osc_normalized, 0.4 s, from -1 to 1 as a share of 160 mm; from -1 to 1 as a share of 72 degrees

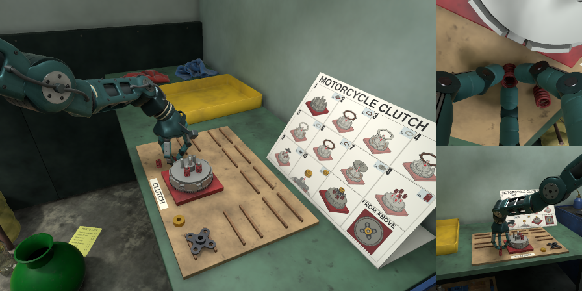R 630 0 40, 0 0 -100, -78 62 0, 13, tips 0 -15 152, 13 8 152, -12 7 153. Base. Camera 101 -453 546, 73 40 -56, 49 -87 1

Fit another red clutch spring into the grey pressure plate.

[-0.009, -0.015, 0.205, 0.001, 0.000, -0.016, 1.00, 0.000, 0.000, 0.000, 0.000, 0.000, 0.000, 0.000, 0.000, 0.000, 0.000, 0.000, 0.000]
